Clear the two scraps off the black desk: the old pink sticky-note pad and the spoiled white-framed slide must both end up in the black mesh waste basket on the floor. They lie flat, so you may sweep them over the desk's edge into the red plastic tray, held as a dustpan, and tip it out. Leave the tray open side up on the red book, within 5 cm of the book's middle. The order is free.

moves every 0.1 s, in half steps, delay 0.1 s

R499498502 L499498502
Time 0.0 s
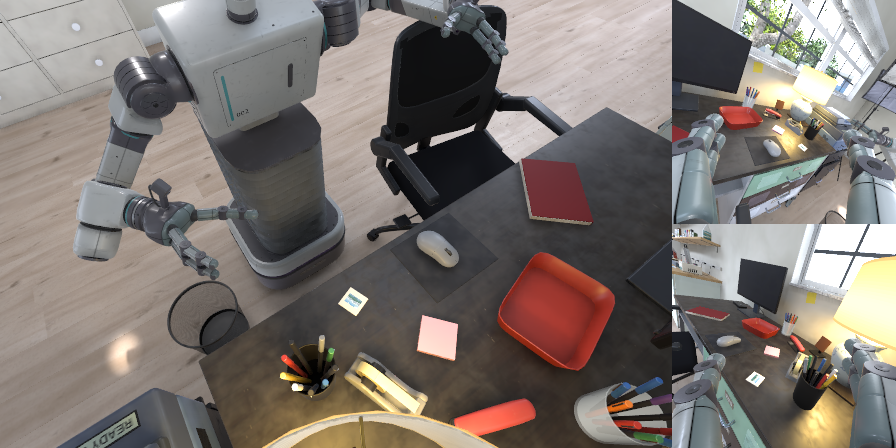C556 R451620324596511474479467408126t500425646i512574647m488574647e339671388 L574602441497507400407463500126t500575645i512426647m488426647e518624570

R497488503e497490497 L497488503
R496470505498500499500e490468500 L496472505498500499500e506482505
R495450506e486446501 L495452506e509466508
R496442505e484432500 L495442506e515452510
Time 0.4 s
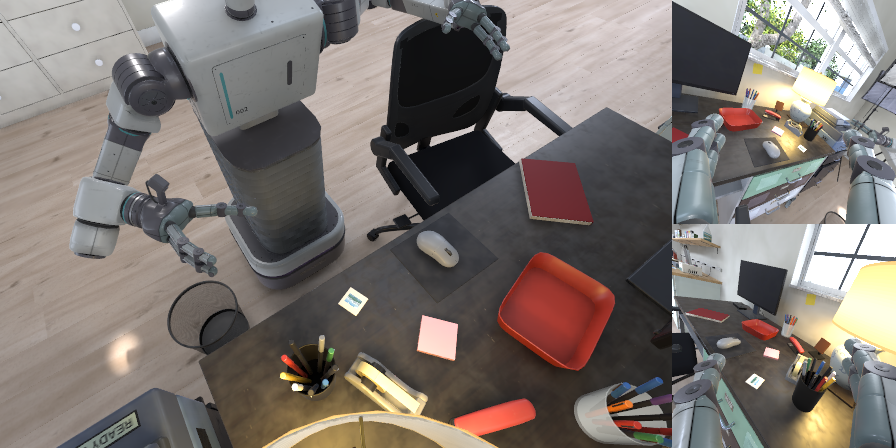C556 R451615325596511474479467408126t500425646i512574647m488574647e338666388 L574597441497506400407463500126t500575645i512426647m488426647e518620571

R497444503e486430499 L497444503e517442511
R498454499e487436500 L500454500e518442510
R501470496e491444505 L501468496e516448508
R501484496502500501500e492456509 L502482494502500501500e512458507
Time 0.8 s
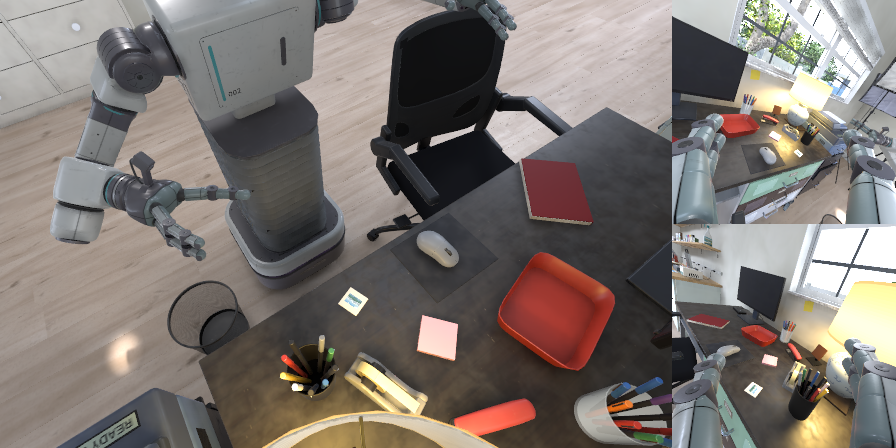C556 R451605325596511475479467408126t500425646i512574647m488574647e335652388 L574587441497506400407463501126t500575645i512426647m488426647e521609573

R501500498e495478506
L500500500
hold
hold
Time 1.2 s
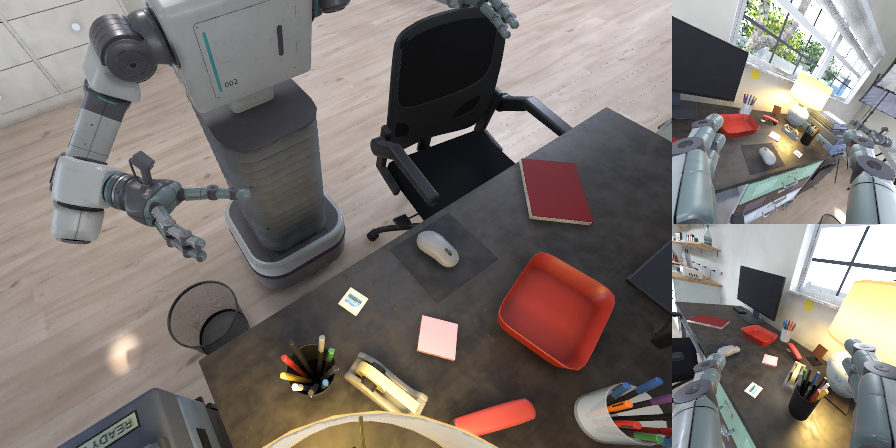C556 R452606324596511475479467408126t500425646i512574647m488574647e334650389 L574587441497507400407462500126t500575645i512426647m488426647e522607573

L497496500t500499500i500501500m500501500
Rt500506500i500494500m500494500 L501496486504504498500t500494500i500506500m500506500
Rt500512500i500489500m500489500 L508496462509508495500t500488500i500512500m500512500
Rt500511500i500489500m500489500 L514498432516514493500t500488500i500512500m500512500
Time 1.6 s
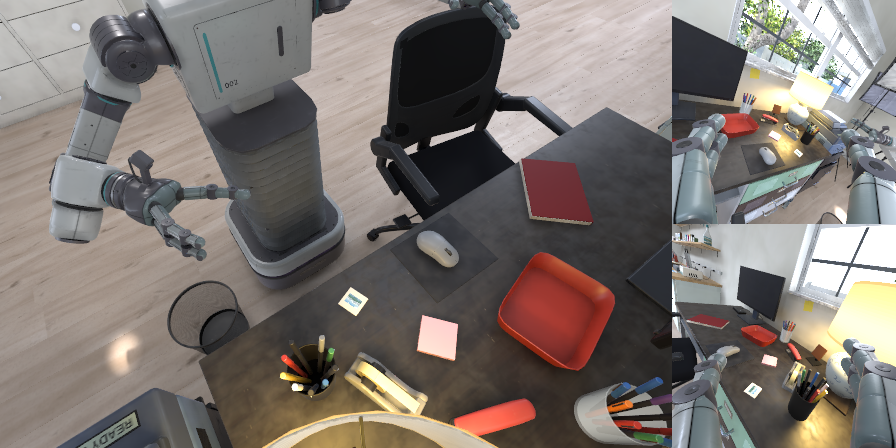C556 R451605324596511475479467408114t500434646i512565647m488565647e334650389 L575587436493511401407465502114t500566646i512435647m488435647e527604572

R498498499t500509499i500490499m500490499 L519500410522518492500t500490500i500511500m500511500
Rt500507500i500489500m500489500 L522502397526518493500t500493500i500511500m500511500
Rt500506500i500489500m500489500 L522506394529514496500t500495500i500511500m500511500
Rt500506500i500488500m500488500 L520514393533508501500t500495500i500511500m500511500
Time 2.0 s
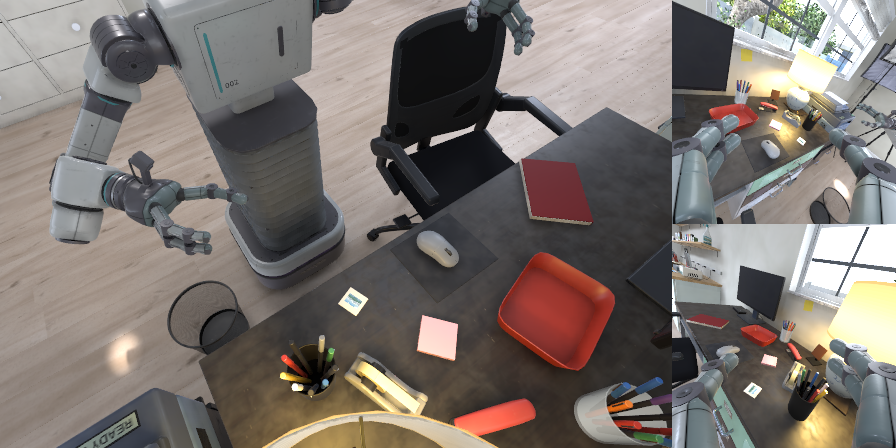C556 R452605324596511475480467408095t500442646i512554647m488554647e334650389 L580589417483528405406467507094t500558646i512447647m488447647e551593557

Rt500506500i500489500m500489500 L520520393535502505500t500494500i500511500m500511500
Rt500507500i500489500m500489500 L521528396538494513500t500493500i500511500m500511500
Rt500508500i500488500m500488500 L521536401540484517500t500492500i500512500m500512500
Rt500509500i500488500m500488500 L521546408544472523500t500491500i500511500m500511500
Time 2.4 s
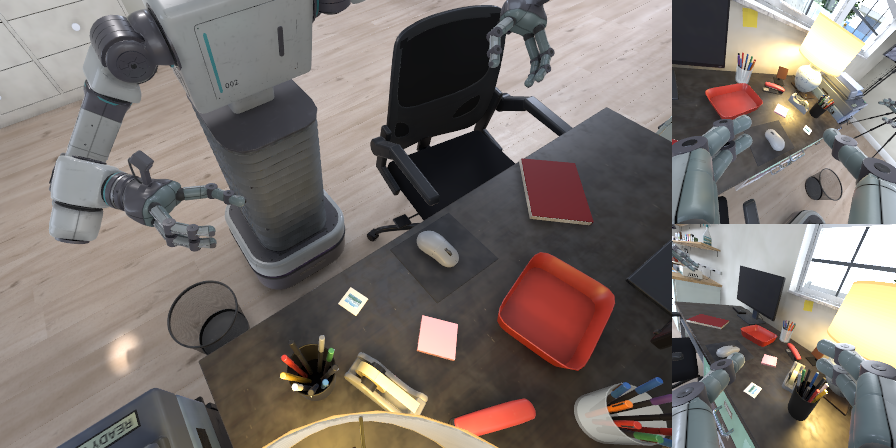C556 R451605324596511475479467408074t500450646i512541647m488541647e334650389 L584596396482550415409459495073t500550646i512460647m488460647e568589533

Rt500509500i500495500m500495500 L517554413546462530500t500491500i500505500m500505500e546482380
Rt500509500i500495500m500495500 L516560417546452535500t500491500i500505500m500505500
Rt500509500 L516560420542444537500t500491500
Rt500501500 L515560419537438540500t500499499
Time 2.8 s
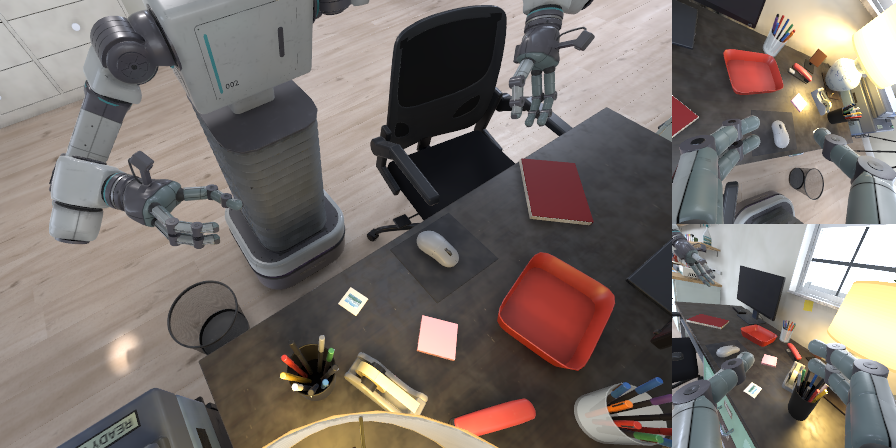C556 R451605324596511475479467408055t500461646i512533647m488533647e334650389 L589610378491572431429447454055t500539646i512467647m488467647e576585510

Rt500508498i500492498m500492498 L510556418528434541500t500492498i500508498m500508498
Rt500505500i500499500m500499500 L509552417520432539500t500495500i500501500m500501500
Rt500506499i500497499m500497499 L507550418512428539500t500494499i500503499m500503499
Rt500501501i500503501m500503501 L506542420505426535500t500499501i500497501m500497501e491488407
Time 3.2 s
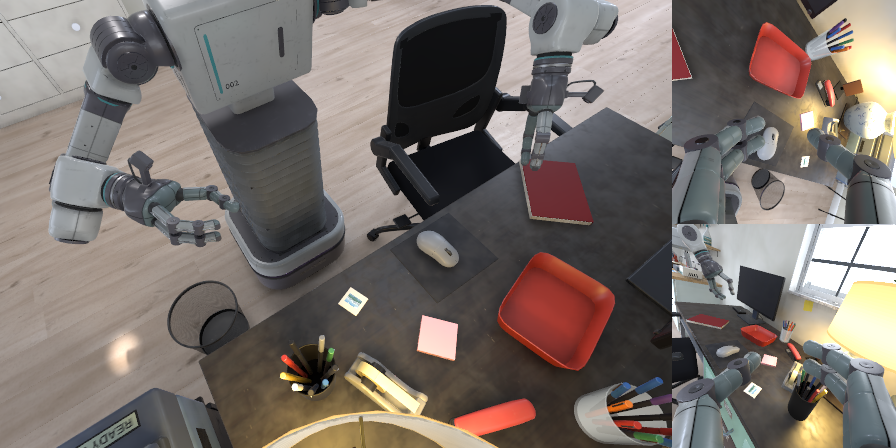C556 R451605324596511475479467408045t500467645i512529646m488529646e334650389 L591622361499581441476442422045t500533645i512471646m488471646e577583488

L504538426501424534500
L501530429496424530500
L500528433493428528500
L499520438491436524500
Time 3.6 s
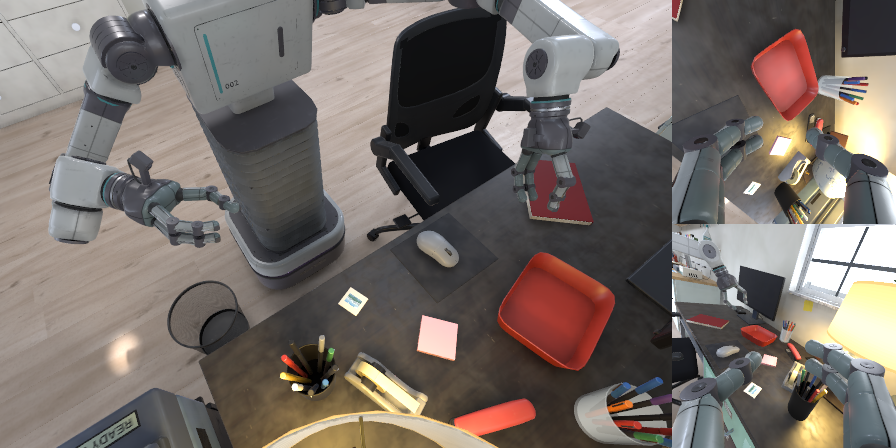C556 R451605324596511475479467408048t500467646i512531647m488531647e334650389 L592629345511581443531442424048t500533646i512469647m488469647e574581473

L499518448492444519500
L500514459493452515500
L501512464494460513500
L500508474497472510500
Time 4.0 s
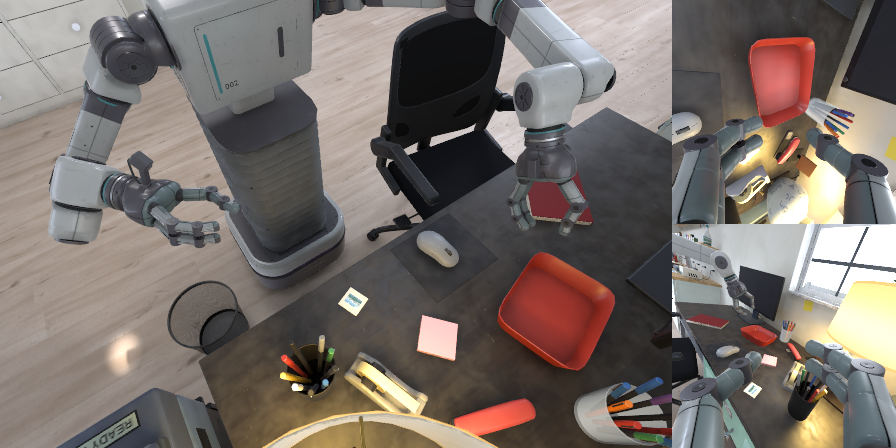C556 R451605324596511475479467408048t500467646i512531647m488531647e334650389 L593633335521581445562445443048t500533646i512469647m488469647e570581462

L498506483498482506500
L499500494497490503500
hold
hold
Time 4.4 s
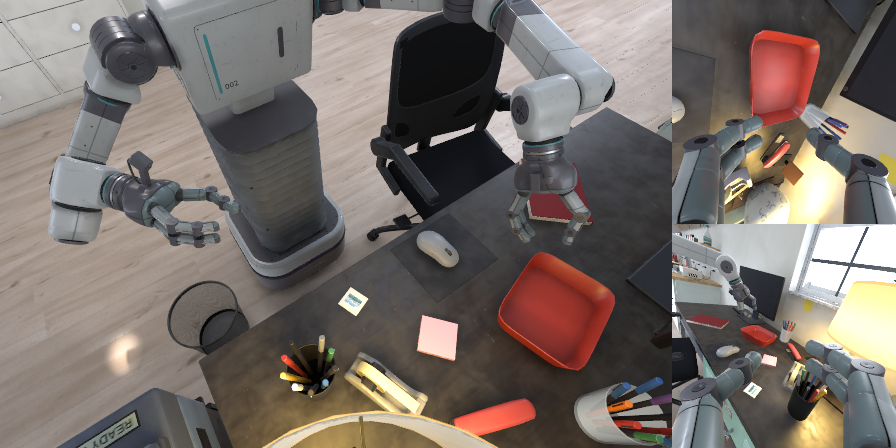C556 R451605324596511475479467408048t500467646i512531647m488531647e334650389 L593634333523581446568447450048t500533646i512469647m488469647e568581458

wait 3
R499496504
R499494504 L499494504
R499494504
hold
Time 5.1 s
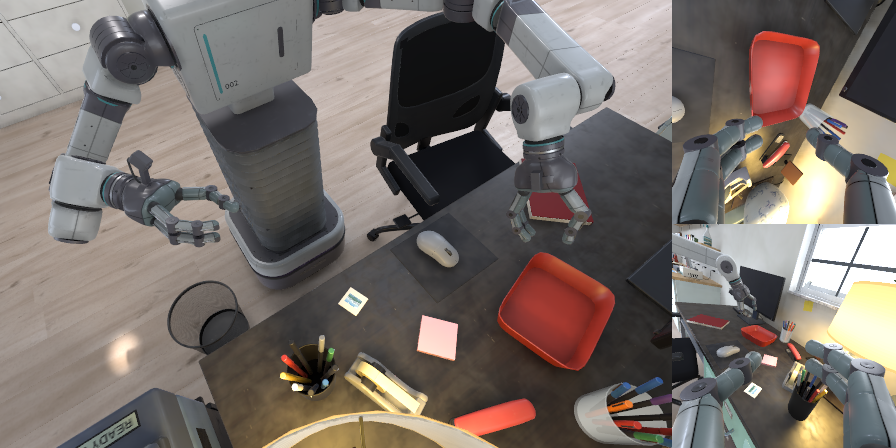C556 R451605324596511475479467408048t500467646i512531647m488531647e334650389 L593634333523581446568447450048t500533646i512469647m488469647e568580459

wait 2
R500502503 L499504502
R502516501e499512494 L499518502e503528490
R501534498502500501500e498530490 L502538501502500501500e512556492
R501552498e498546490 L502558501e518576491
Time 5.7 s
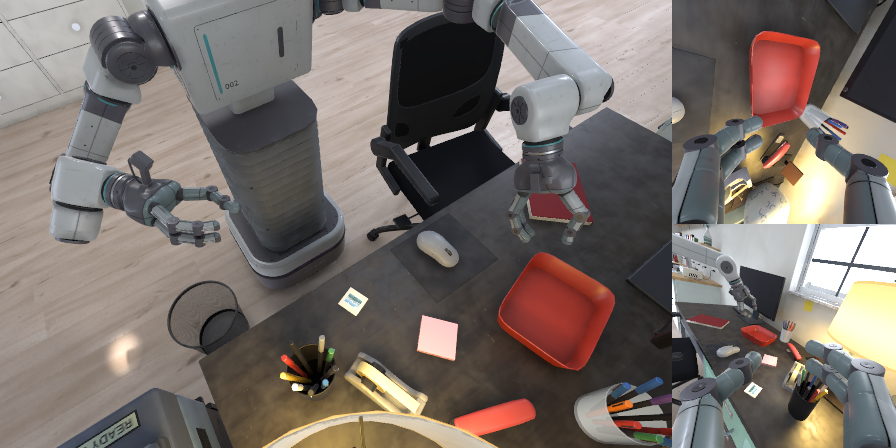C556 R451608324596511475479467408048t500467646i512531647m488531647e334652389 L593637333523581446568447450048t500533646i512469647m488469647e569585458

R501558498e501554496 L501562498e521584494
R502552501e503554497 L499552502500500500500e519576495
R499542504e505552494 L499542504e519570495
R499536504500500500500e504550488 L497534503e518564494
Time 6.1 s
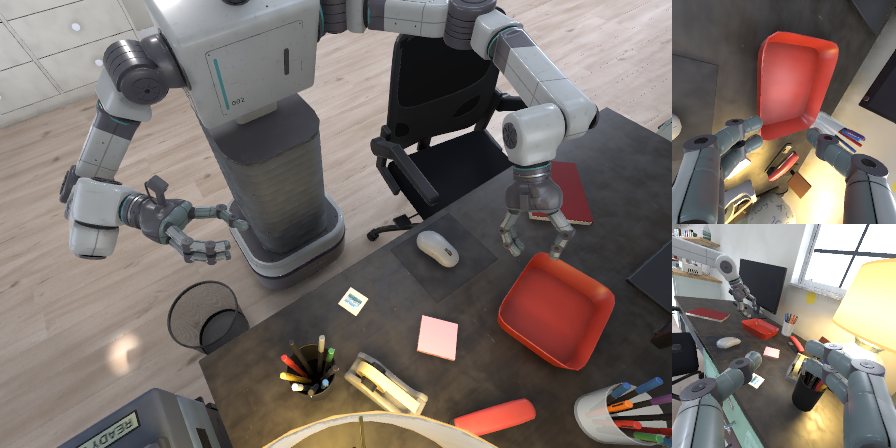C556 R452620323596512475480468407048t500467646i512531647m488531647e334663389 L593650332523582447568448449048t500533646i512469647m488469647e574601458

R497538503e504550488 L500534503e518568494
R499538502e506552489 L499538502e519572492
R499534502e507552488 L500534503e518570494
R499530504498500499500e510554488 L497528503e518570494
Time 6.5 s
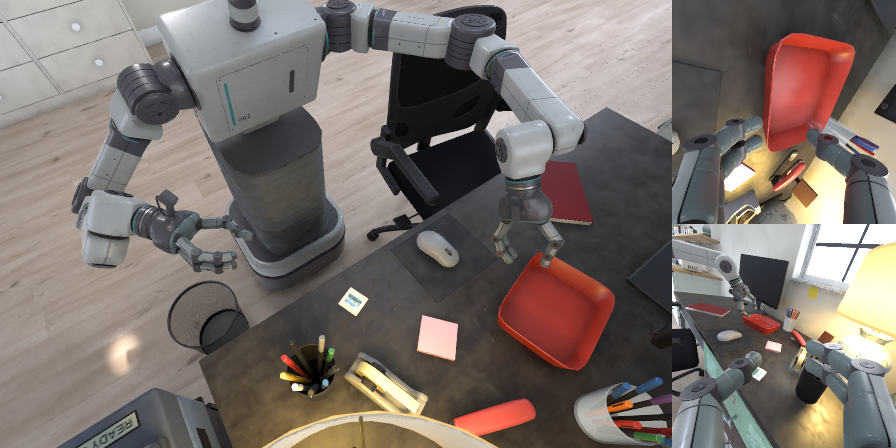C556 R452628323596513475480468407048t500467646i512531647m488531647e335674388 L593658333523581447568448449048t500533646i512469647m488469647e578615459

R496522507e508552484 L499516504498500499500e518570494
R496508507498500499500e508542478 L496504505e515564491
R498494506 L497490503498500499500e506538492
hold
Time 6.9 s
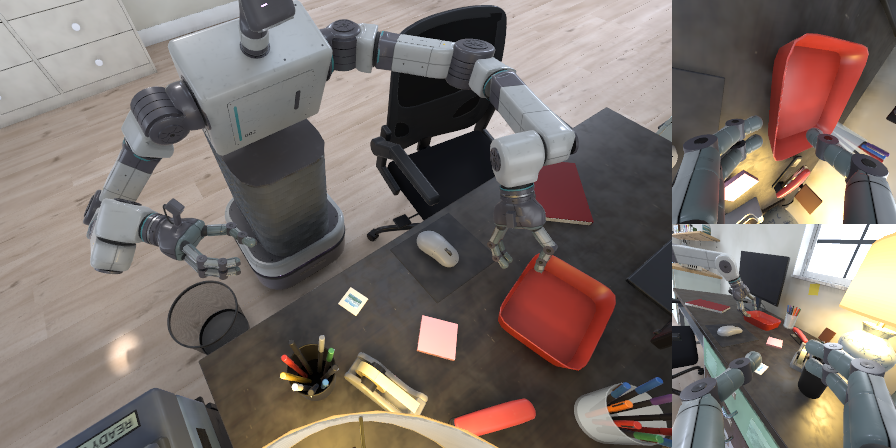C556 R451633324596512474479468408048t500467646i512531647m488531647e336683385 L593662333523581446568447449048t500533646i512469647m488469647e582627458

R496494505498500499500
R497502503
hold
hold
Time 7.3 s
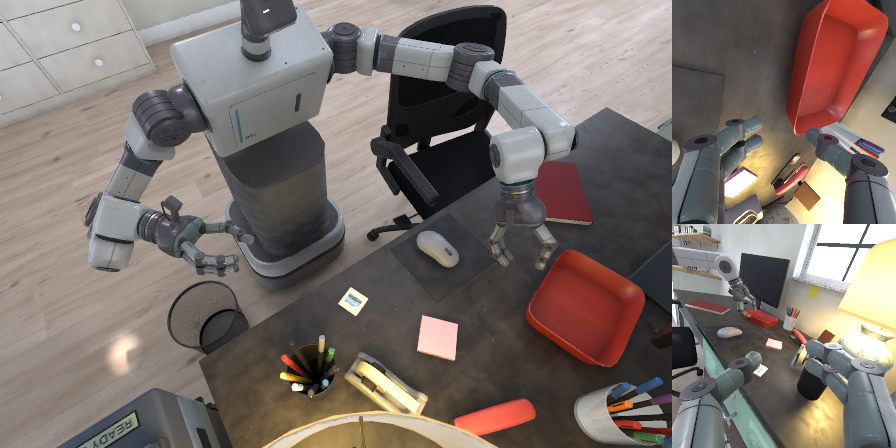C556 R451632325596511474479467408048t500467646i512531647m488531647e336683385 L593661333523581446568447450048t500533646i512469647m488469647e582626459

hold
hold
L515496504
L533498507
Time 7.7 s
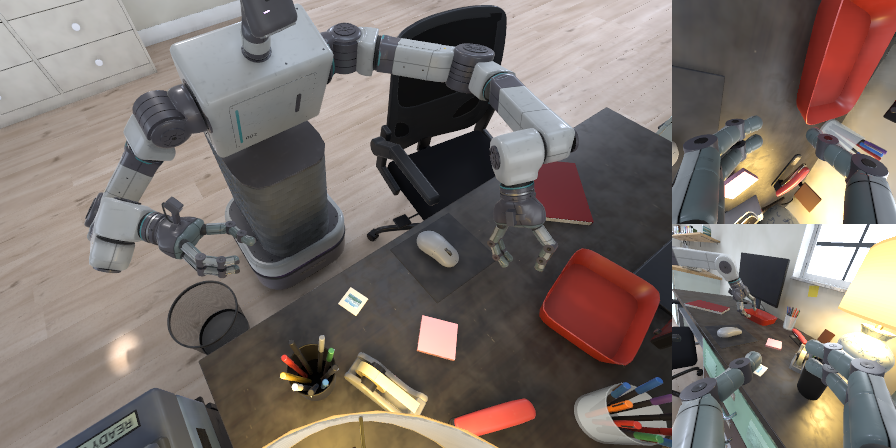C556 R451632324596511474479467408048t500467646i512531647m488531647e336683385 L594661333523581446568447450048t500533646i512469647m488469647e582626459

L555500509500498500500
L565500509
L559496507
L543496507
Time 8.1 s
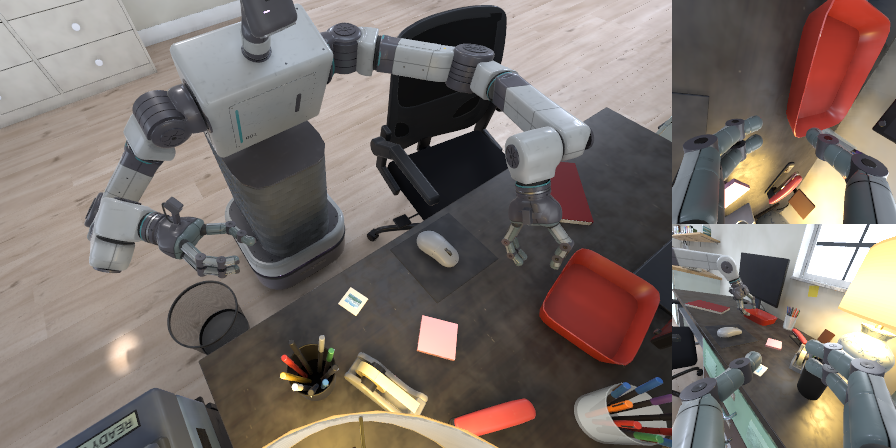C556 R451632324596511474479467408048t500467646i512531647m488531647e336683385 L606661334524581446568447450048t500533646i512469647m488469647e582627459

L522496505
hold
L500498500
hold
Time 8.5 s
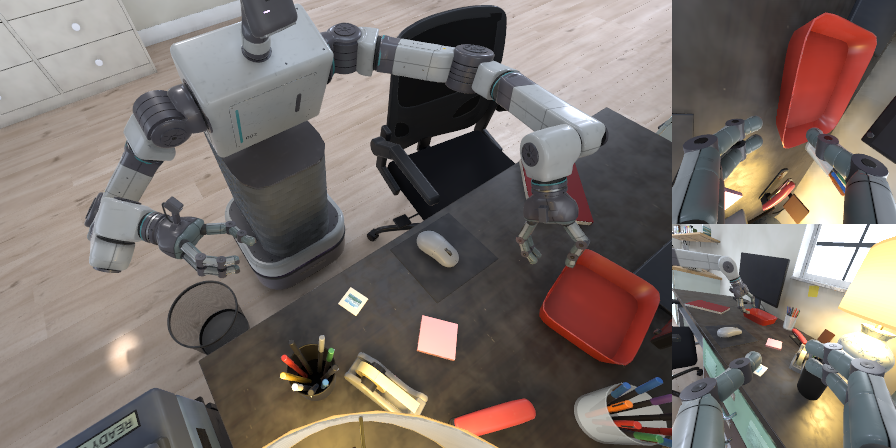C556 R451632324596511474479467408048t500467646i512531647m488531647e336683385 L609661335524581446568447450048t500533646i512469647m488469647e582627459

L499498502
L500498503
L512498504
L523498506500502500500
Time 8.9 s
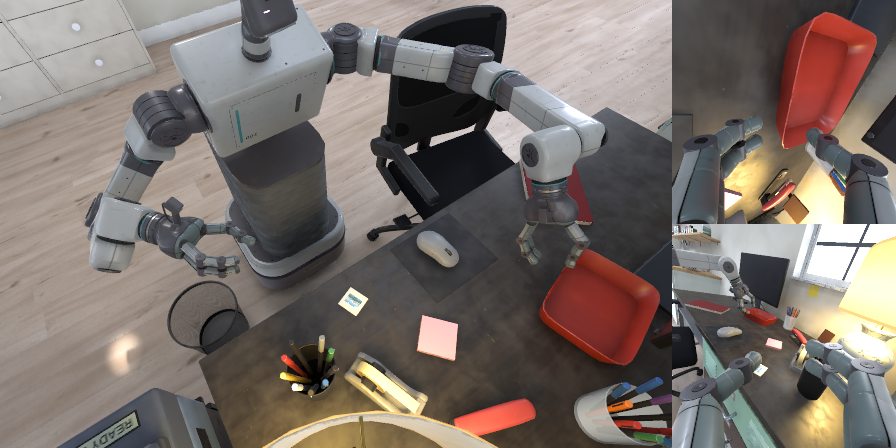C556 R451632324596511474479467408048t500467646i512531647m488531647e336683385 L610661335524581446568447450048t500533646i512469647m488469647e582627459

L529496508500504500500
L528496510
L518496507
hold
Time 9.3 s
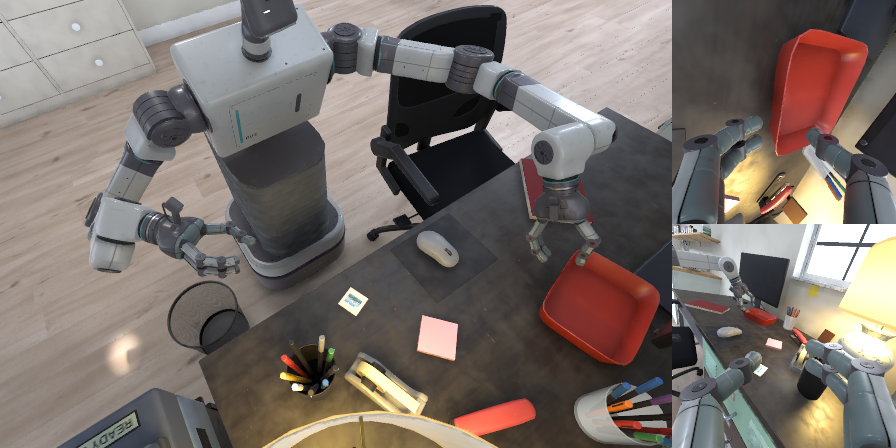C556 R451632324596511474479467408048t500467646i512531647m488531647e336683385 L615661336523581446567447449048t500533646i512469647m488469647e582628459

hold
L499498502
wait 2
L507522495500502500500t500494500i500506500m500506500
L514548489
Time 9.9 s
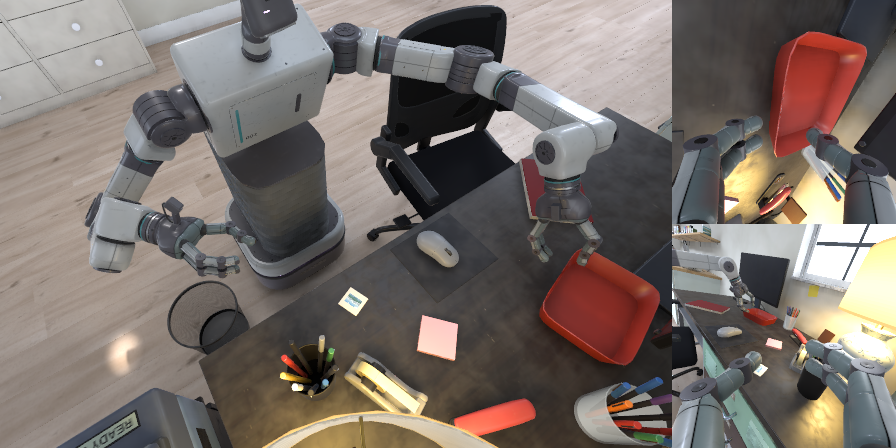C556 R451632324596511474479467408048t500467646i512531647m488531647e336683385 L615661336523581446567447449047t500533646i512469647m488469647e582628459

L519564487t500494500i500506500m500506500
L516556490t500494500i500506500m500506500
L508542494t500494500i500506500m500506500
L504526498t500494500i500506500m500506500
